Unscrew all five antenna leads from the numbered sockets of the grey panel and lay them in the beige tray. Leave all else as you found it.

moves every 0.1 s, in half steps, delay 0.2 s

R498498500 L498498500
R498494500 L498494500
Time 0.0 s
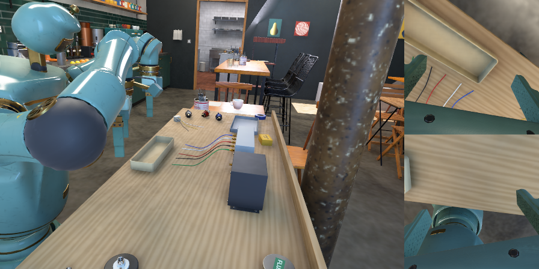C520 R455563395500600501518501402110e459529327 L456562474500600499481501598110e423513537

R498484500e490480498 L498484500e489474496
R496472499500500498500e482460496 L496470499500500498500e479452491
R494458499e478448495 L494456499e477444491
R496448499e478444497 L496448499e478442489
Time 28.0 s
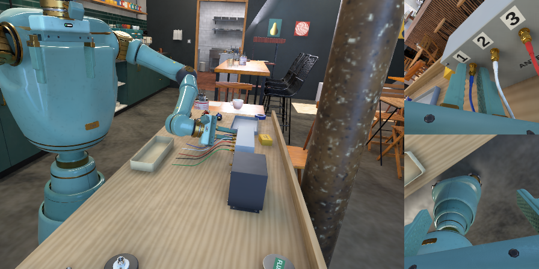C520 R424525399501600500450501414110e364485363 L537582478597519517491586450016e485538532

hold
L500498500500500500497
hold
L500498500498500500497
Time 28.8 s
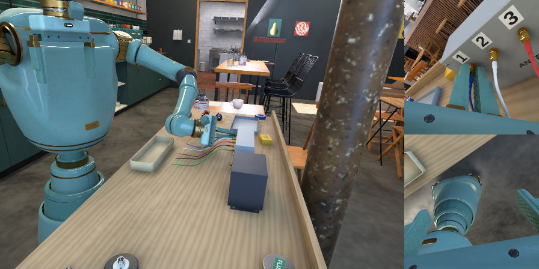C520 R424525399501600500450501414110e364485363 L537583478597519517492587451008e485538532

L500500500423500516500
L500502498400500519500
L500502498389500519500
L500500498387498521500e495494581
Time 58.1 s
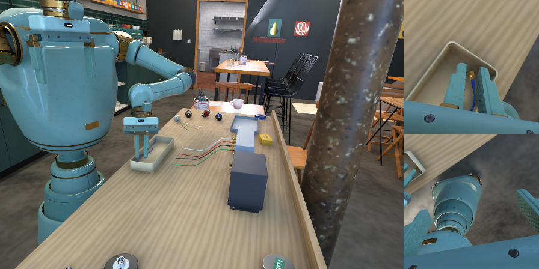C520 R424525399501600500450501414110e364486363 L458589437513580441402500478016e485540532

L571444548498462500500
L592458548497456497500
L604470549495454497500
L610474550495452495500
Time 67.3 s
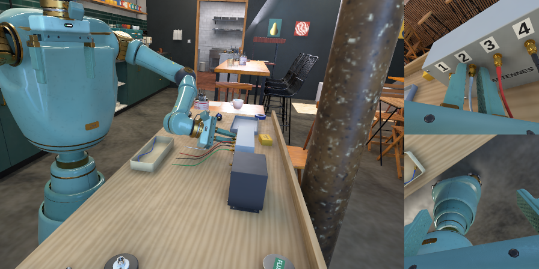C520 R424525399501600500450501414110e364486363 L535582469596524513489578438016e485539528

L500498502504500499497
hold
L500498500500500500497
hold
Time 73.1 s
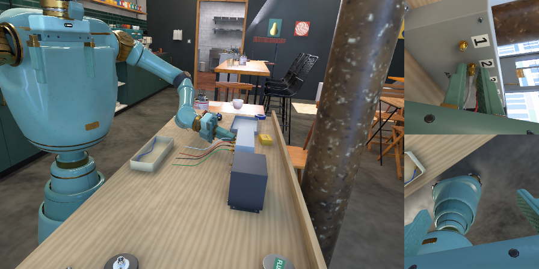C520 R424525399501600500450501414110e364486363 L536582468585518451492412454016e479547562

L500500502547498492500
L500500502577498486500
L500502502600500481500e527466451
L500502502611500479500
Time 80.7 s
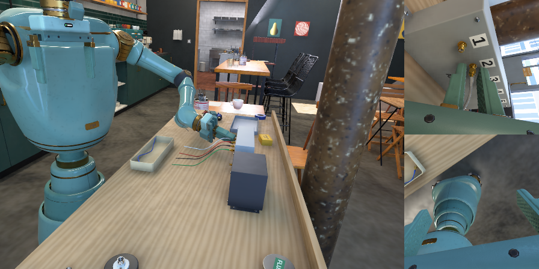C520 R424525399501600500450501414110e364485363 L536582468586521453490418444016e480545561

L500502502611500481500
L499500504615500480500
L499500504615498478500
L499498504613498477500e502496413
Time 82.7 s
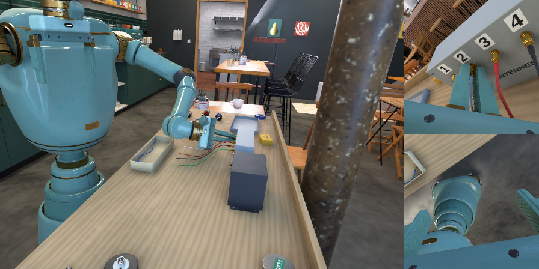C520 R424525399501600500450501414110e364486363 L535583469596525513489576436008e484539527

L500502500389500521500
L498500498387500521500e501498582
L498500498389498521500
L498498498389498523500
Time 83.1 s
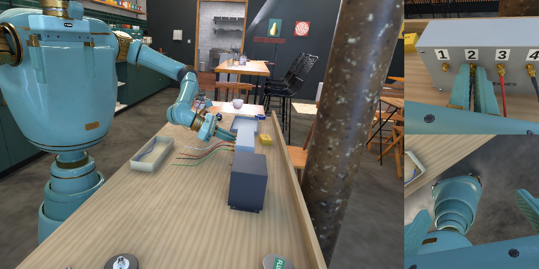C520 R423525400501600500450501414110e364486363 L535583468591538486482507402008e486538544

L498498498389498523500
L498498498393498522500e476532554
L498498500412498518500
L500498500438498513508
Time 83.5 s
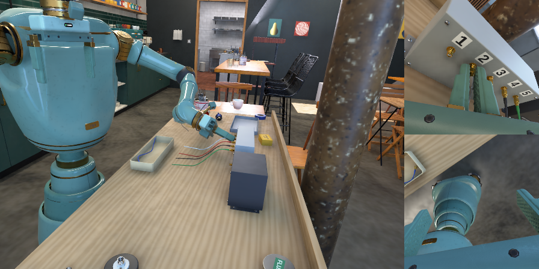C520 R424525400501600500450501414110e364486363 L535583468587529460486437423008e483541556

L500498500465498509500
L500500502493498503500
L500500502521498496500
L500502502549500490500
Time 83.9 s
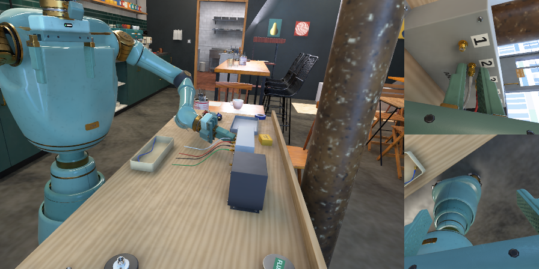C520 R424525399501600500450501414110e364486363 L536582468585518450492412454016e479546561

L500502502579500484500e525464469
L500502502600500481500
L500500502611498479500
L500500502613498479500e518480424
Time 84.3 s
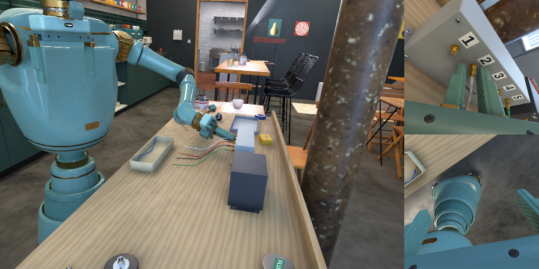C520 R424525399501600500450501414110e364486363 L536583468587530462485441421016e482542558

L499498504613498479500
L499498504611498479500
L499498504613500479500
L500496502609500478500e489502418
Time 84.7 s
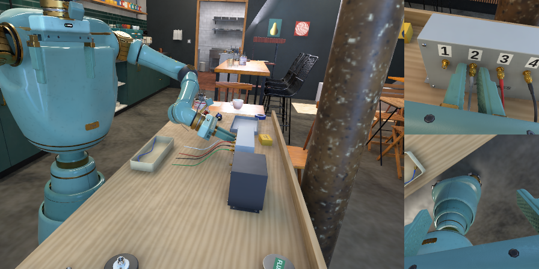C520 R424525399501600500450501414110e364486363 L535583469593536496484531406016e486538539

L500496502590498482500
L498496500564498487495
L498500502534498493500
L498498502511500496497
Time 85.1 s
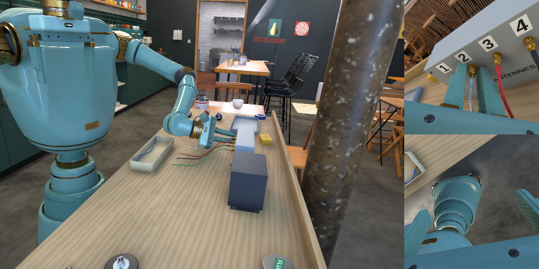C520 R424525399501600500450501414110e364485363 L535583469596523515490581442013e484538527

hold
L500498500500500500497
hold
L500498500496500501500
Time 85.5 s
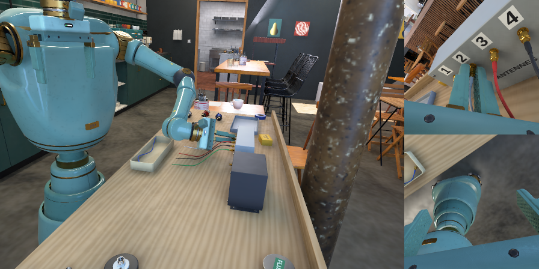C520 R424525399501600500450501414110e364485363 L535583469597519517492587451008e483539524

L500500500476500505500
L500500500451500510500
L500502500421500514500
L500502500400500517500e514490568
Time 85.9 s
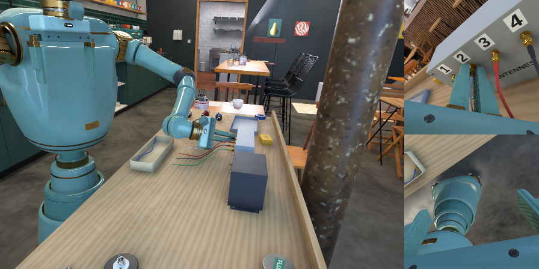C520 R424525399501600500450501414110e364485363 L535583469596523514489580441008e484539525

L500502500391500522500
L498502498389498523500
L498500498389498523500
L498500498389498523500e488514575
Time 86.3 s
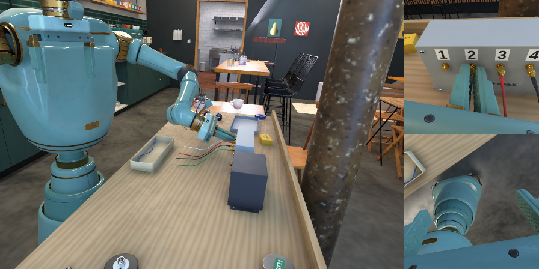C520 R423525399501600500450501414110e364486363 L535583469592537489482517403008e486537539

L498498498389498523500
L498498498393498522500
L498498500412498518500e476532536
L500498500435498515508
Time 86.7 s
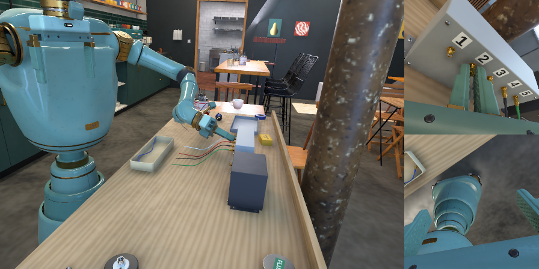C520 R424525400501600500450501414110e364486363 L535583468587529460486437423008e484540556

L500498500465498509500
hold
hold
hold
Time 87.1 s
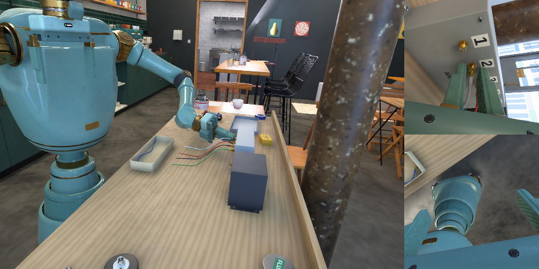C520 R424525399501600500450501414110e364486363 L536582468585518451492412454016e480546561

L498500500500500500500
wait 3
L500500502524500495500
L500500502549500490500
L500500502579500484500
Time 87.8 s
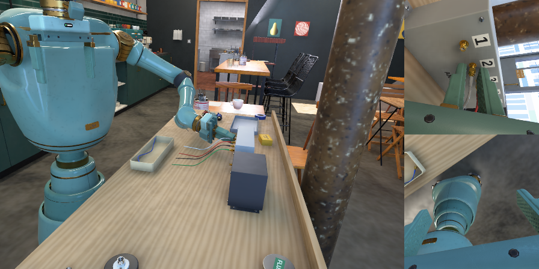C520 R424525399501600500450501414110e364486363 L535582468585519451492413452016e479546561

L500500502600498481500e527464449
L500500502611498479500
L502500502613500479500
L501500504613500479500
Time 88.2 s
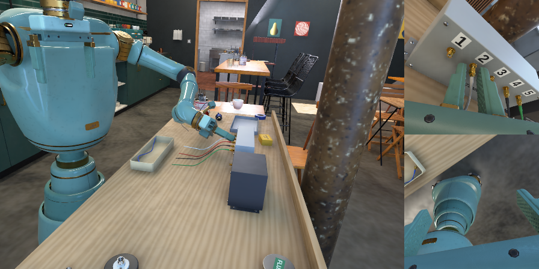C520 R424525399501600500450501414110e364486363 L535583468589535472484468407016e485539551

L499498504613498479500e502494413
L499498504613498479500
L500496502607498478500
L498496502590498482500
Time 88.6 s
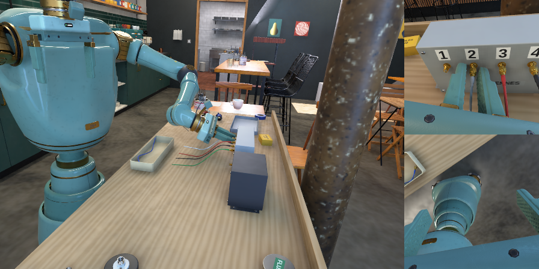C520 R424525399501600500450501414110e364485363 L535583469594533503485550415016e486538534

L498496502564498487495
L498498502534500493500
L498498500
L500498500500500500497
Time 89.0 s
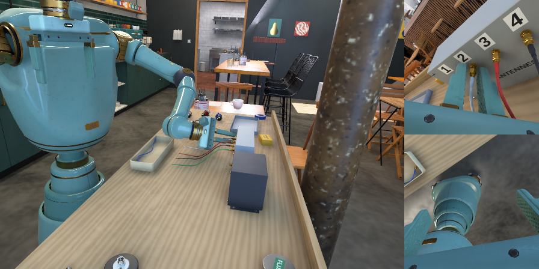C520 R424525399501600500450501414110e364485363 L535583469597519517491586450011e483540524

hold
L500498500500500500497
hold
hold
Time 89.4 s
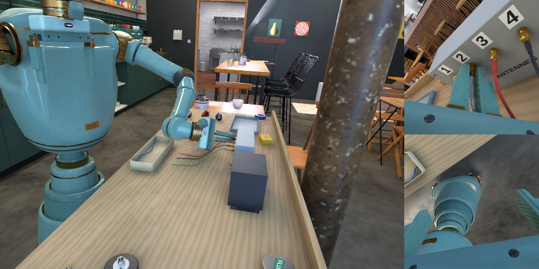C520 R424525399501600500450501414110e364485363 L535583469597520517491587451008e483540524

L500498500496500499500
L500498500477500503500e506492511
L500500500451500508500
L500500500421500514500
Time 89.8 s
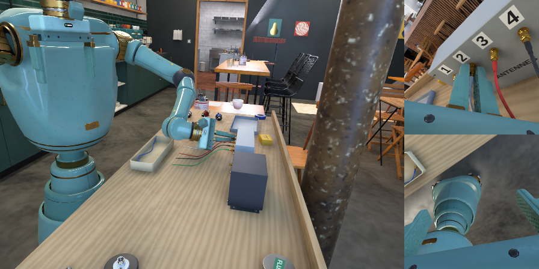C520 R424525399501600500450501414110e364485363 L535583469597520516491585448008e483540524

L500500500400500519500
L500500498389500521500e511490580
L500500498387498521500
L500500498387498523500
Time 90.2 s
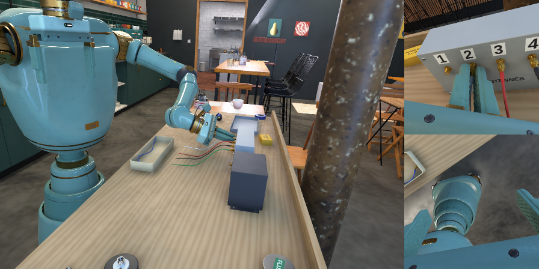C520 R424525399501600500450501414110e364485363 L535583469593536498483538409008e486538535

L500498498387498523500
L500498498387498523500e479522567
L500496498391498522500
L500496500412498518500
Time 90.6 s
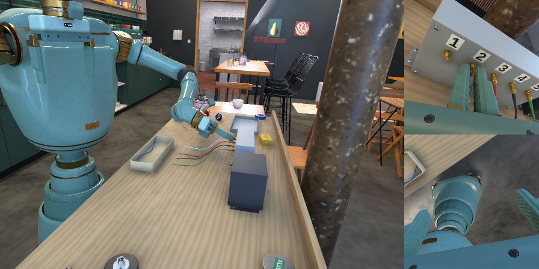C520 R423525400501600500450501414110e364486363 L535583468588534466484455412008e485539552

L500496500435498515508
L500498500466498507500
hold
L498500502500498502500
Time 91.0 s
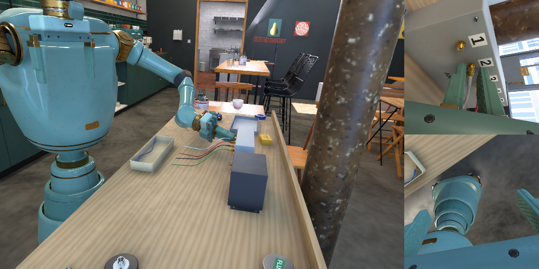C520 R424525399501600500450501414110e364486363 L536582468585518450491412453016e480545561

L500500502504498501500
L500500500524500495500
L500500500549500490500e518474483
L500500502577500486500
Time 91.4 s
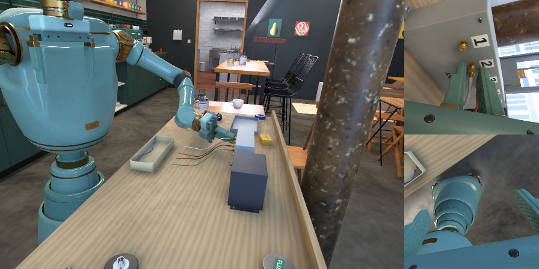C520 R424525399501600500450501414110e364485363 L536582468585519452492413451016e479546561

L499502504598500480500
L500502502611500479500e524470434
L500500502615498480500
L500498502615498480500
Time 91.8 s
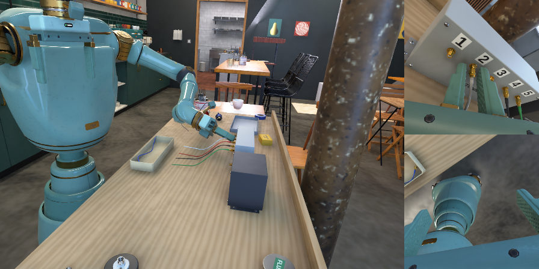C520 R424525399501600500450501414110e364485363 L535583468589536472483468407016e485539552

L499500504613498479500
L499498504613500477500e496500413
L499496504607500478500
L500494502588498482500
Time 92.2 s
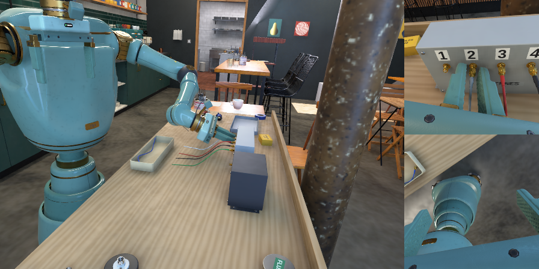C520 R424525399501600500450501414110e364485363 L535583469594535500484541410016e486538538

L498498502566498488495
L498500500536498493500
L498498500511500498497
L498498502500500500500
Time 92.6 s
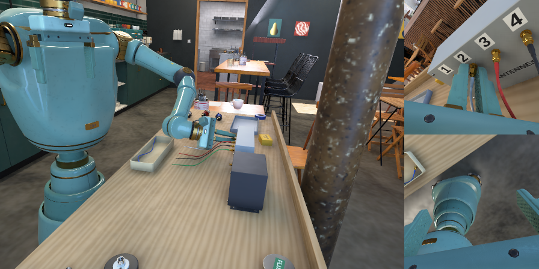C520 R424525399501600500450501414110e364485363 L535582469597519517491586451011e483539524

L498498502498500500497
hold
L498498502496500501500
L498498502477500503500
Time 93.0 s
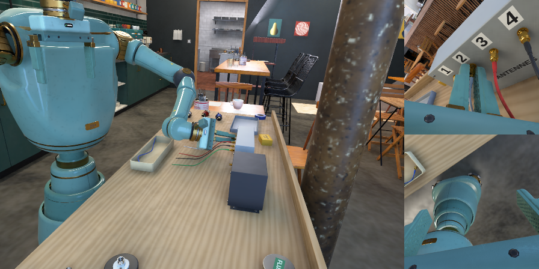C520 R424525399501600500450501414110e364485363 L535583469597519517491587451008e483539524

L498500502451500508500
L500500502421500514500e514488550
L498502500400498519500
L498500500389498523500
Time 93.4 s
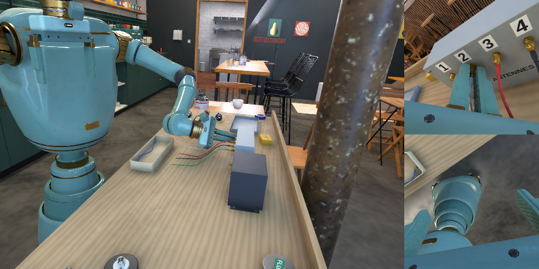C520 R424525399501600500450501414110e364485363 L535583469596527511488571431008e484539527

L498500500387498523500
L498500500387498521500e495506581
L498498500387498523500
L498498498387498523500
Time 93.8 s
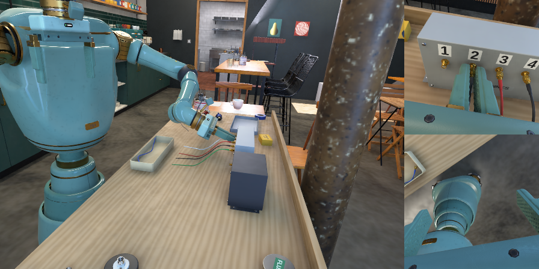C520 R424525400501600500450501414110e364485363 L535583468591538482482496402008e486538544

L498496498391498524500
L498496500410498519500e477532538
L498496500435498515508
L498498500465498509500
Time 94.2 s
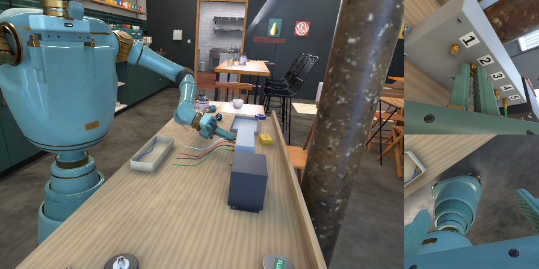C520 R424525400501600500450501414110e364486363 L535582468586525455488424436008e482542559

L500500502489498504500
hold
L500500502504500499500
L500500500524500495500
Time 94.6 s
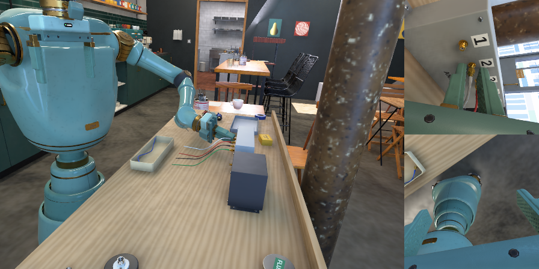C520 R424525399501600500450501414110e364486363 L535582468585518451492412454016e480546561

L500500502547500490500
L500500502577500484500e523466468
L500500502600498481500
L500500502611498479500
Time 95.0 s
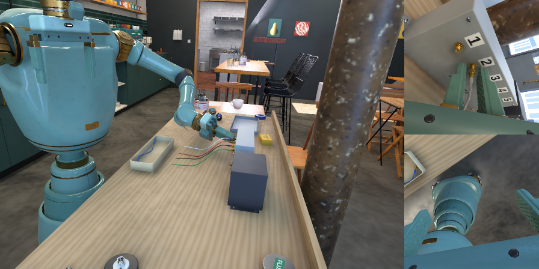C520 R424525399501600500450501414110e364486363 L535582468586525456488426434016e481544560

L500502502613500479500
L500500502615500480500e512484417
L499498504613498479500
L500496502613498477500
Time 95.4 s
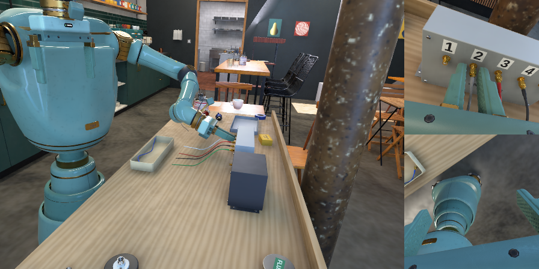C520 R424525399501600500450501414110e364485363 L535583469591538483482500402016e486538548

L498496502609498478500
L498496502590498482500e488506434
L498496502564498487500
L500496500534498493500
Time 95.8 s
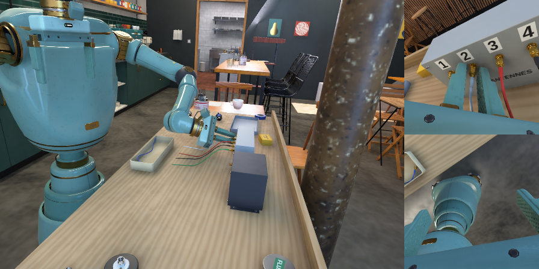C520 R424525399501600500450501414110e364485363 L535583469596526511488573433016e485538530

hold
L498500502500500500500
hold
hold
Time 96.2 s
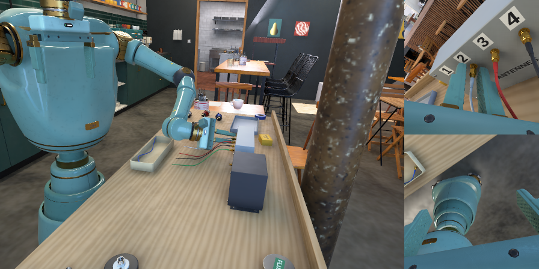C520 R424525399501600500450501414110e364485363 L535582469597519517492587451016e483539524

L500498500500500500495
hold
L500498500500500500497
hold
